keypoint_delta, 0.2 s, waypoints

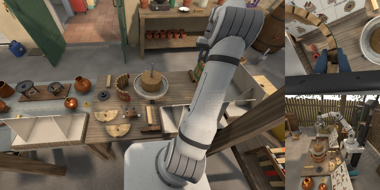R 350 455 597, -8 95 -30, -97 -1 24, 19. Base. Head -5 53. Camera 819, 0 80 60, 100 0 0

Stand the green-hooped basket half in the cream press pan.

R482495480500500507536500487 B500500500 E499500
